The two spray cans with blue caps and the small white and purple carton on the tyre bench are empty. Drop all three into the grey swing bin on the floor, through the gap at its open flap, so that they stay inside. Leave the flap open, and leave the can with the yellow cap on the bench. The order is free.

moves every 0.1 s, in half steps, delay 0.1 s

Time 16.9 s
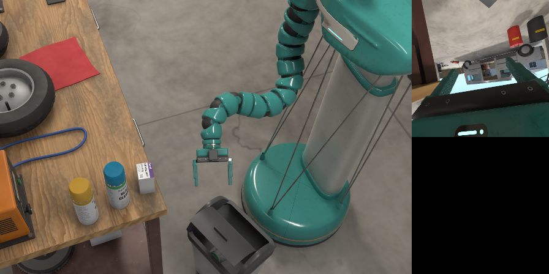C555 R520895480505549413600500506110e567877554

R455400486498508500500
R453400489500508500500
R448400492500508500500
R444402494498508500500
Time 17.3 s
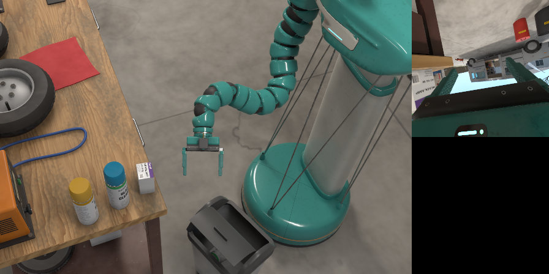C555 R508871478499549413600500499110e558865549

R443404499498508500500
R440406503500510500500
R436408506500512500500
R430408505498512500500
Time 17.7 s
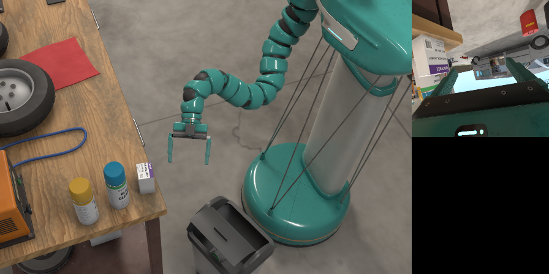C555 R496854478494549413600500493110e545852548

R428410506498512500500
R422416505498514502500
R417424502500516502500
R410434497500518500500
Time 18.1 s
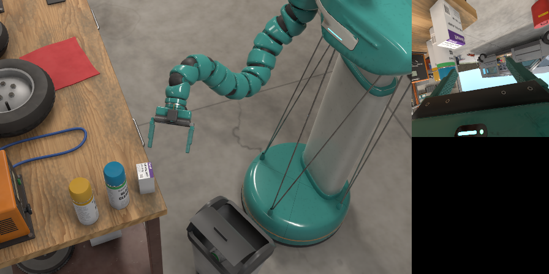C555 R480837478485549414599500483110e530839550

R401446492500520500500
R398470489500520500500
R399486485500522502500
R421500482498518502500
